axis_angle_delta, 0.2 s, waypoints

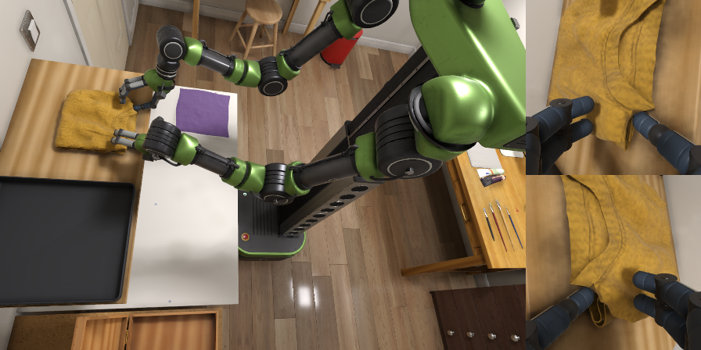R 700 -80 1173, 72 37 -58, 64 -4 77, 35, tips 0 -26 145, 12 26 146, -12 26 146. L 697 62 1173, 73 -35 -59, -64 -5 -77, 35, tips 0 26 145, 12 -26 147, -12 -26 147. Base. Camera 517 522 2041, -24 -40 -89, -97 3 25

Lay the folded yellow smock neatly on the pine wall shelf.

right position: 0.3 0.0 -0.1; rotation: -0.10 -0.97 -0.24 0.2; gripper: 3.5; thumb: 0.0 -0.1 0.0; index: 0.0 0.0 0.0; middle: 0.0 0.0 0.0
left position: 0.3 0.0 -0.1; rotation: 0.41 -0.75 -0.52 0.3; gripper: 3.5; thumb: 0.0 0.1 0.0; index: 0.0 0.0 0.0; middle: 0.0 0.0 0.0
base: 0.0 0.0 0.0
